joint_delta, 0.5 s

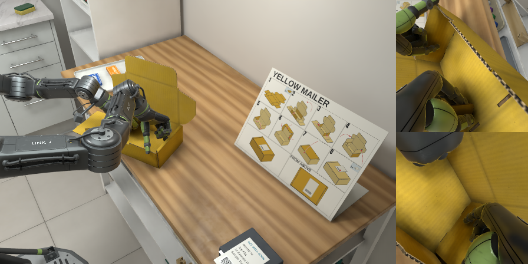R joints 79 20 -91 77 52 -81 23, 571 -131 919, -9 -56 -83, 85 39 -36, 70, tips 14 -14 122, 15 98 125, 6 44 74, -10 40 66, -22 39 60. L joints 44 22 -54 94 33 -66 -18, 546 54 879, 35 26 -90, -45 89 8, 3, tips 17 -32 126, 21 -48 124, 4 -52 124, -12 -47 121, -27 -49 109. Torso joints 462. Base. Camera 171 -977 1761, 42 64 -65, 83 -55 0

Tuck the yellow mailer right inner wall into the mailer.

R490477485474482504494494t504503501i501508499m500500501r501500500l501499499 L490500491478501511490497t500481494i500505498m500500500r500500500l500500500 B500500500
